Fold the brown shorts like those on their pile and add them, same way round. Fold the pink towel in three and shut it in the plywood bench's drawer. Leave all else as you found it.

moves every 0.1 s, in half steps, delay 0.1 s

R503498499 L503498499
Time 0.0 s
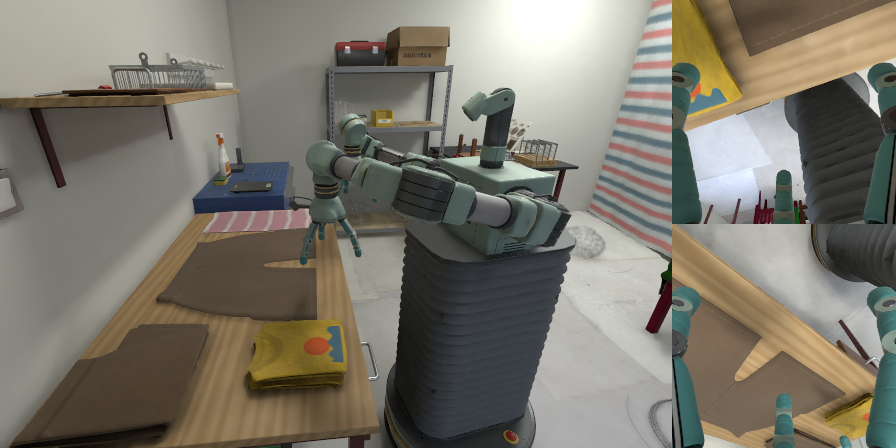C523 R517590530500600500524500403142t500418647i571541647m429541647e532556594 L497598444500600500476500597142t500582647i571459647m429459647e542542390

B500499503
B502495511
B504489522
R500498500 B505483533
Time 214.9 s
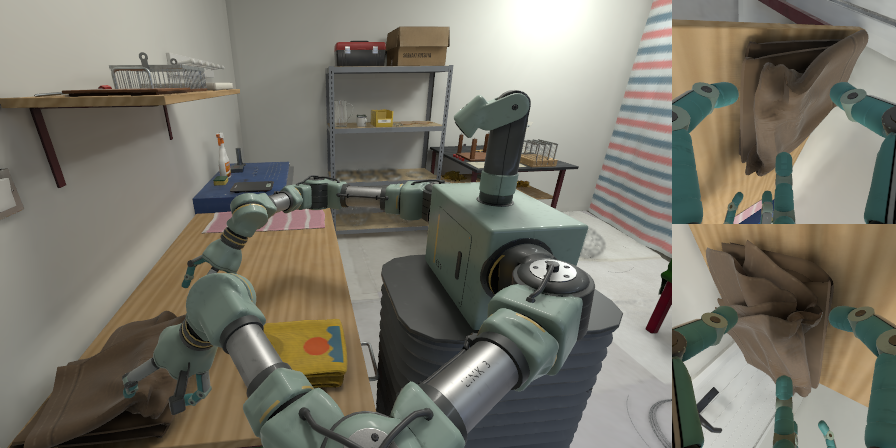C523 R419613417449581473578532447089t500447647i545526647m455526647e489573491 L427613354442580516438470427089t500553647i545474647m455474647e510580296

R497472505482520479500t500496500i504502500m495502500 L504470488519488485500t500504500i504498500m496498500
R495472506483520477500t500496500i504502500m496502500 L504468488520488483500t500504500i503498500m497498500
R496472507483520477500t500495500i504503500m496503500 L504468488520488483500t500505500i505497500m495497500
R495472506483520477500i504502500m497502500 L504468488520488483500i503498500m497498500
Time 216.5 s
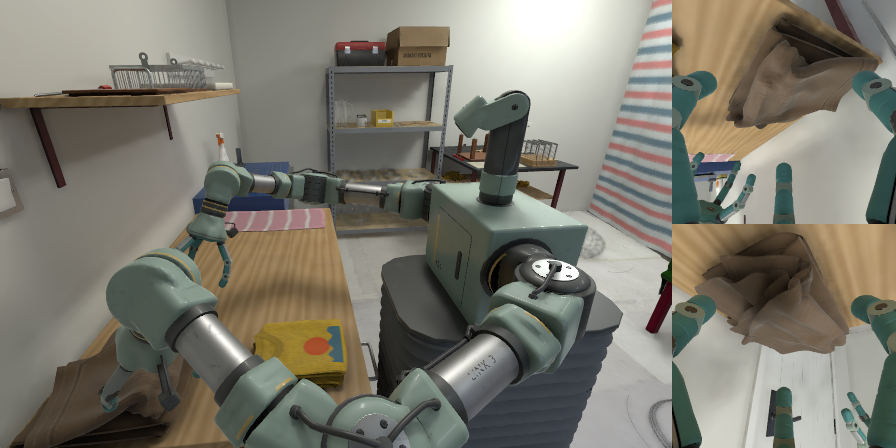C523 R416600420471587459555480419124t500430646i560535647m439535647e487568486 L428599349461585536454516413124t500570647i561465647m439465647e509574296

hold
L502496501
hold
hold
R500498496504494502500t500501500i499499500m501499500 L497498505496504503500t500498500
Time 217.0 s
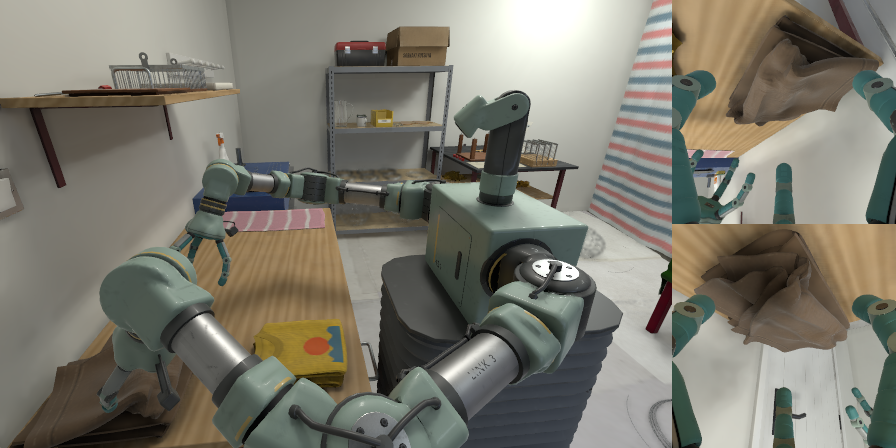C523 R416600420471587459554479418125t500430646i561535647m439535647e487568486 L428598349462585537454518413124t500571647i561465647m439465647e509574296

R498498490508490506500t500502500i498499500m502499500 L493498510491510504500i498501500m502501500
R496498482511484508500t500506501i496497501m505498501 L487498516488514505500t500494501i495503501m505503501
R494498481512482511500t500503500i498499500m502499500 L484498517486516506500t500497500i498501500m502501500
R495498479514482512500t500504501i494497501m506496501 L484498517485516508500t500496501i495503501m505503501
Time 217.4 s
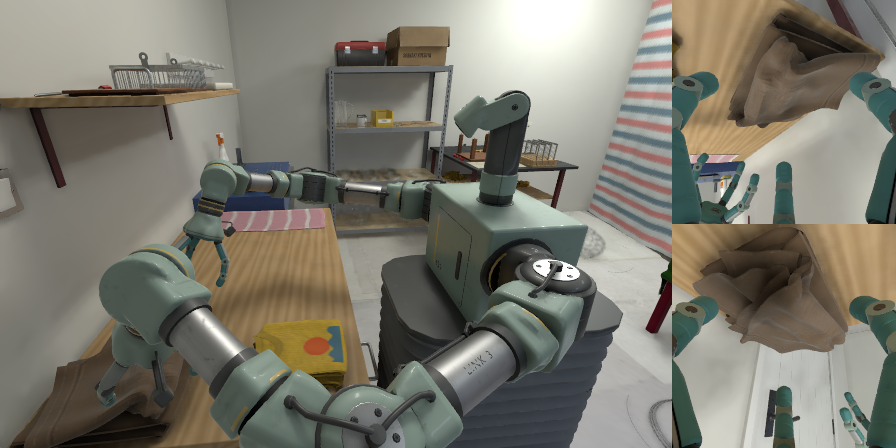C523 R415600418471587461560485421117t500434647i558533647m442534647e486566483 L426598350462586535449512415117t500566647i558467647m442467647e507572299

R495500479514482512500t500511501i485491501m515491501 L484500518484516510500t500489501i485509501m515509501
R495500479516480513500t500500501i498499500m502499500 L484500518484518510500t500501500i499501500m501501500
R494500477516478513500t500507500i491494500m509495500 L484500518482518509500t500493500i490505500m510506500
R494500477516478513500t500497499i506503499m494503499 L484502518482520509500t500503498i505497498m494497498
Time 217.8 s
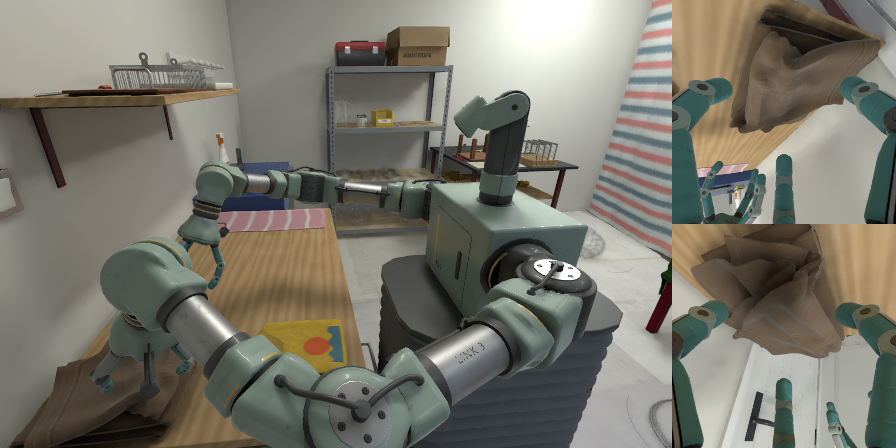C523 R414600415469588465569495427101t500439648i550529648m450529648e485565479 L423599353461587531441503419102t500561648i550471648m450471648e505570302

R494502477518478514500t500499499i504502499m497502499 L484504518481522510500t500500499i503498499m497498499
R494504477518476514500 L483504520478522511500i505497499m495497499
R494506477518474516500t500502499m498501499 L483506520478524511500t500498500i500500499m500500499
R494508477518472516500t500506500i495498500m504497500 L483506520478524511500t500494500i494503500m506503500
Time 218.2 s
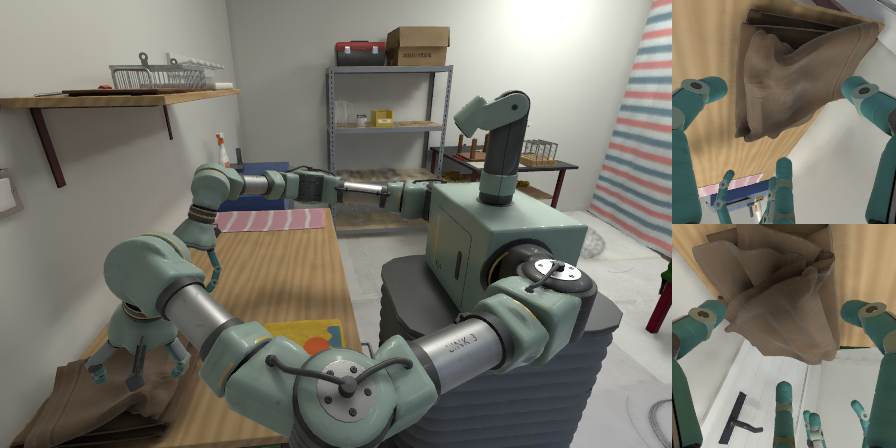C523 R412601411467589469577507437106t500439647i553530647m447530647e484563475 L420600356460588526432491427105t500561647i552470647m447470647e503568306

R494508477520472517500t500504500i498499500m502499500 L484510521477526510500t500496500i498501500m502501500
R496508478522472518500m502499500 L484510521476526512500t500495500i496503500m505503500
R497510476522470518500t500508500i491495500m510494500 L485512519475526514500t500490500i488507500m512507500
R498512478522470518500t500501500i498499500m502499500 L485512519475528514500t500502500i498501500m502501500
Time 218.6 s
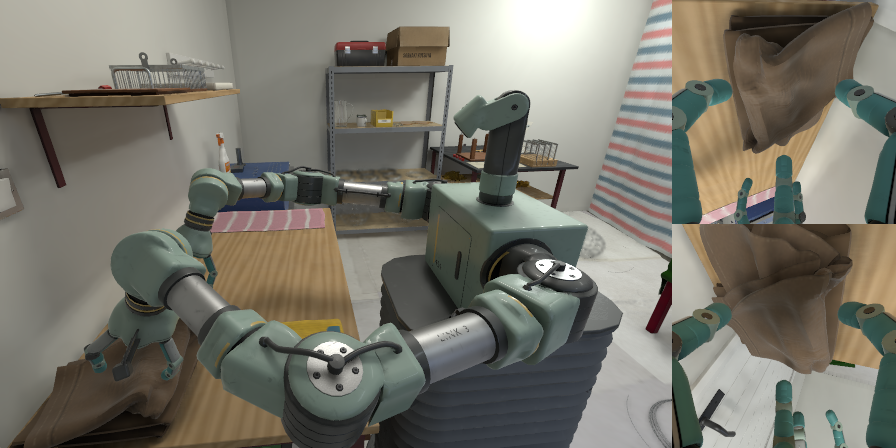C523 R411603407463589474585520451096t500445647i549528647m452528647e484562471 L417602358458588521423478440089t500553647i546474647m455474647e501567310

R498514478522468518500t500501500i496497500m505498500 L486514518475528514500t500494500i489506499m511506499
R497516480524468519500t500510499i485492498m515492498 L488516519473528513500t500501500i503498500m497498500
R499516481524468519500t500502500i497498500m502499500 L489518517473530513500i501499500m498499500
R498518483524468519500i500500499m499500500 L490520515473530513500t500500499m496498500
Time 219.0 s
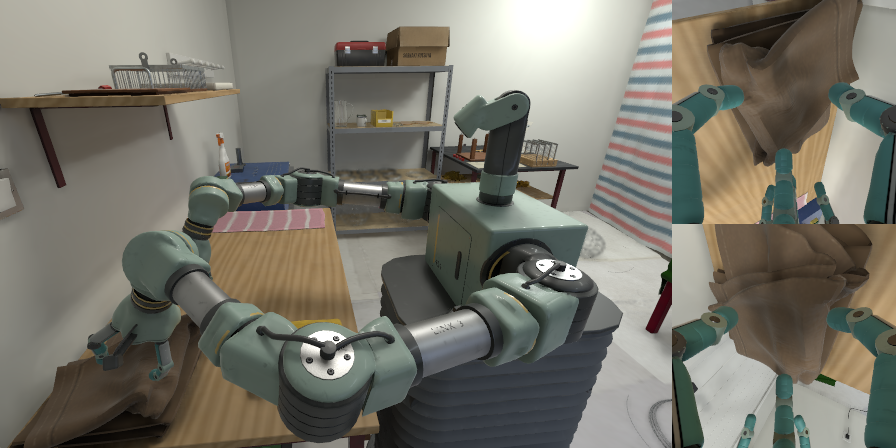C523 R410606404458588478589534469075t500452646i538522646m462522646e484562468 L415605361455588515417465456084t500552647i543475647m457475647e499567313

R501518485524468519500t500499500i504502500m496502500 L491520513475530514500t500497500i499501500m501501500
R500520487524468519500t500502500 L494522512475528514500t500495499i493505499m508505499
R501520489522470518500t500504500i498499500m501499500 L496522512475528514500t500497500i498502500m503501500
R502522492522470518500i495497500m505497500 L497524510475528514500t500495499i494503499m506503499
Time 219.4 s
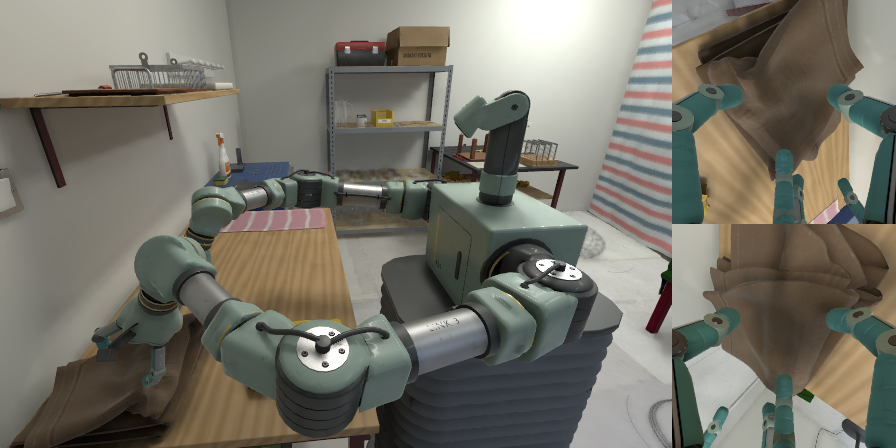C523 R409609402453586482588546489081t500451647i542524646m458524646e483563466 L413609362451586510415454475076t500548646i539478646m461478646e499568315

R502522492520470517500t500509499i487492498m513492498 L498522508475526514500t500488499i488507498m512507498
R503522495521472516500t500503500i497498500m503498500 L499522506476526512500t500498500i497501500m503502500
R502520496521472516500t500511498i490494498m510494498 L500522504476524512500t500494500i493504499m506504499
R503520499519474515500t500500501i503502501m496502501 L501522503478524511500t500502501i505497501m495497501
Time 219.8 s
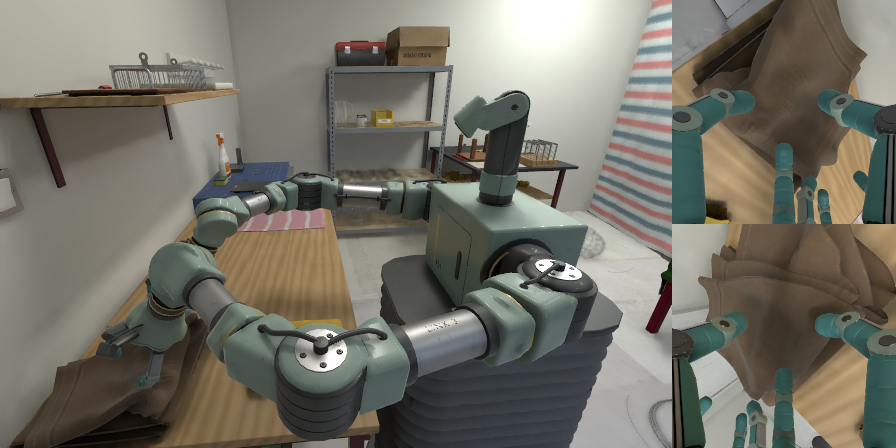C523 R409613401448584484584553509063t500459646i533519646m467519646e483564466 L412612363446584506416446494061t500541646i533481646m468481646e498569315

R503520499516478513500t500500501i502501501m498501501 L503522504481522510500t500500501i503498501m497498501
R504522500511484510500t500498501 L504524502m497498501
R504524500t500501500i499500500m501500500 L504526502i500500501
R504528500t500505499i494497499m506497499 L504528502t500495499i494504499m506503499
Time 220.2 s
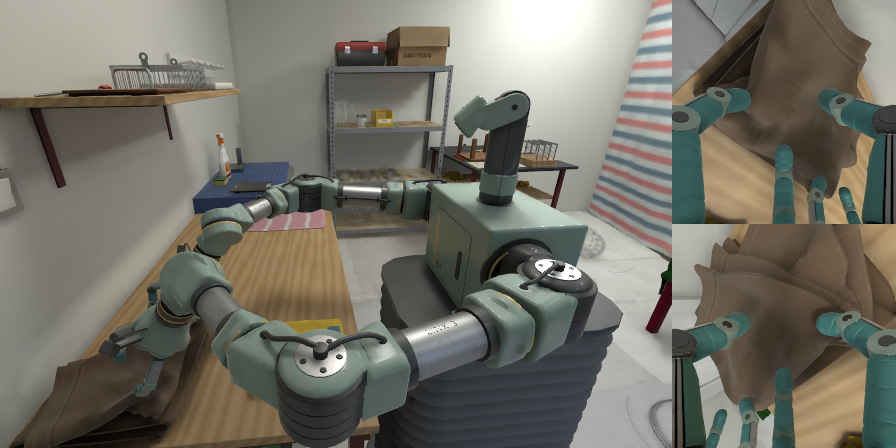C523 R409616401445582484579557521065t500459647i535520647m465520647e483566467 L412616364443582505418443506066t500541647i535480647m465480646e499571314

R504532502t500504500i498499500m503499500 L504530500t500496500i497502500m503502500
R504534502t500507498i492496498m508495498 L504534500t500494499i493504498m506504499
R505534503t500502500i499500500m501500500 L506536501t500488497i486508496m513508496
R506536501t500504499i495497499m505497499 L506536501t500498500i497502500m503502500
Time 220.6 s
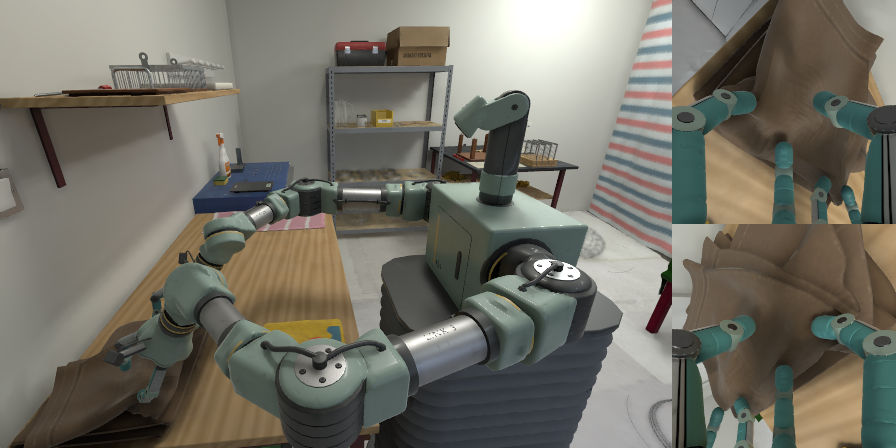C523 R409622401445582484579558522051t500465646i529517645m472516645e483569468 L412622364443582505418443506047t500533645i527485645m473484645e499575314

R506534501t500499501i502501501m498501501 L506532501t500503501i504497502m496498502
R506524501 L504522500i508495503
L504512500i506496501
Li504497500
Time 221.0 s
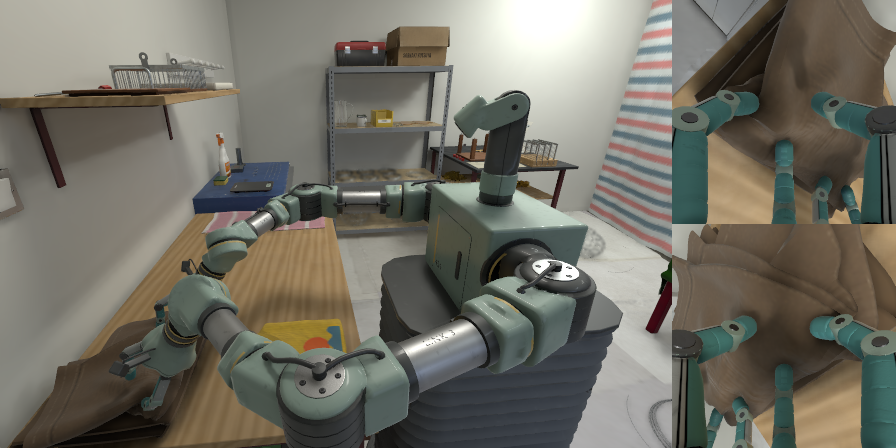C523 R410626401445582484579558522053t500465647i530517646m470517646e483572468 L413626364443582505418443506054t500535646i531483647m470483647e499577313

Li503498500m499499500
hold
Lm499498500
Li500499500
R502500501 L502500501
R502502501 L502502501i499499500m499499500
R502504501
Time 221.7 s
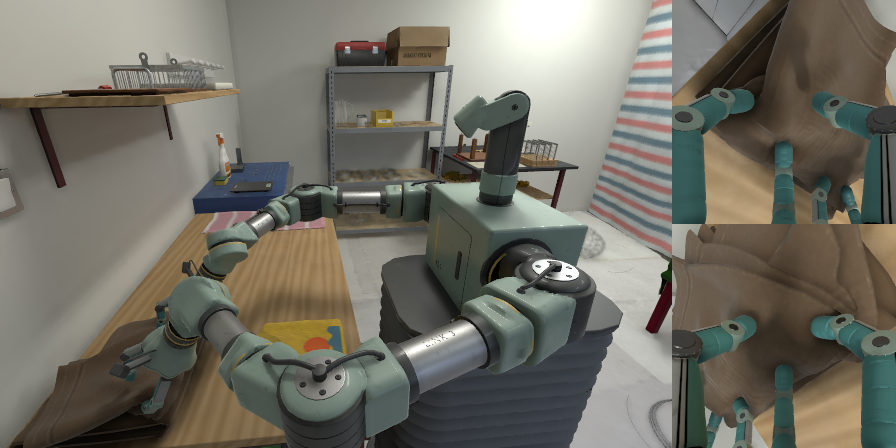C523 R410627401445582484579558521054t500465647i530517646m470517646e483573468 L413627364443582505418443506056t500535646i533482647m469482647e499578313

R502504501 Li498500500
R502504501 L502502501
hold
R502502501i501501501
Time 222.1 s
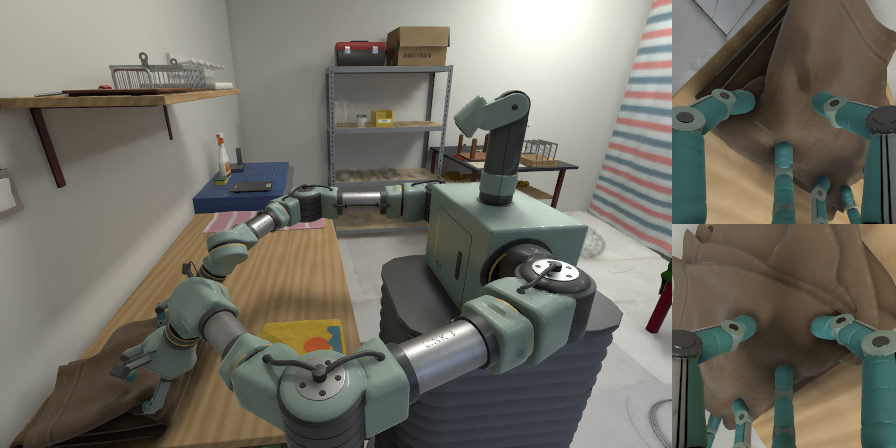C523 R410628401445582484579557522054t500465647i530517646m470517646e483573468 L413627364443582505418443506056t500535646i531482647m469482646e499578314

L502502501i499500500
R503502499
R503504499m499501500 L504502502
Ri501501500 L504502502
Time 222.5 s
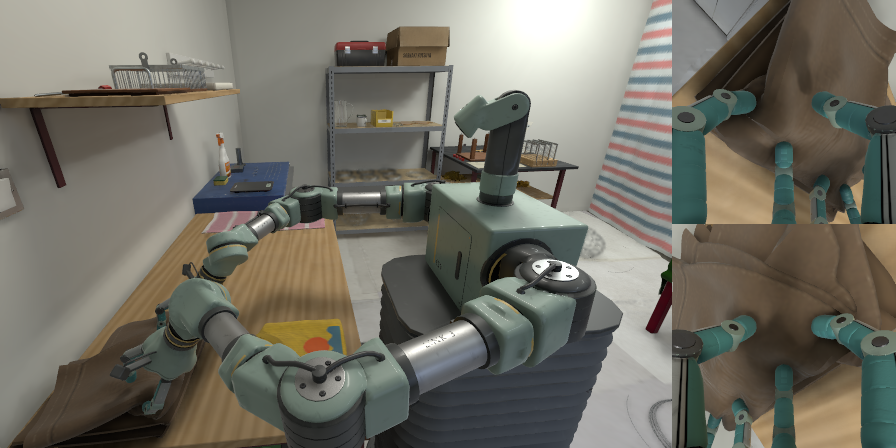C523 R410628401445582484579558522054t500465647i531518647m470517646e483574468 L413628364443582505418443506055t500535646i531482647m469482646e499578314

R504506502 L503502499m499499501
R504506502m499501501 L503502499i499499501
R504506502 L503502499
R502504501i501501500m499501501 L502502501
